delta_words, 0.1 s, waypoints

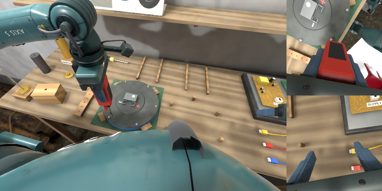R 446 384 209, 7 87 49, 99 0 -15, 76. L -121 305 243, -1 100 -1, 2 -1 -100, 42. Base. Head 14 53. Camera 517, 0 80 60, 100 0 0

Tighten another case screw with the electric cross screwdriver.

R down 1 cw 1 L left 13 away 3 tipaway 1 ccw 1 close 10 B500500500
